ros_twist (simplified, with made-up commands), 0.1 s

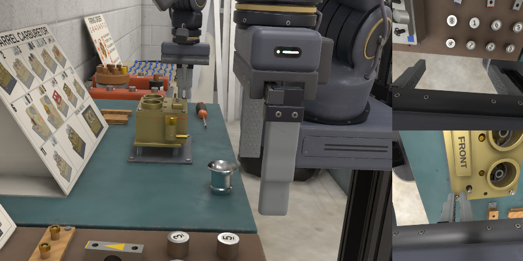R 324 -91 903, 0 0 -100, 100 -2 0, 7. L 260 587 988, 0 0 -100, 0 -100 0, 110. Base. Camera 331 936 1128, -4 -95 -30, -100 3 5

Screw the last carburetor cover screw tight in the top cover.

right_twist: {linear: {x: 0.000, y: 0.000, z: 0.000}, angular: {x: 0.00, y: 0.02, z: -2.05}}
right_gripper: {position: 0.001}
left_twist: {linear: {x: 0.000, y: 0.000, z: 0.000}, angular: {x: 0.00, y: 0.00, z: 0.00}}
left_gripper: {position: 0.110}
cmd_vel: {linear: {x: 0.000, y: 0.000}, angular: {z: 0.00}}
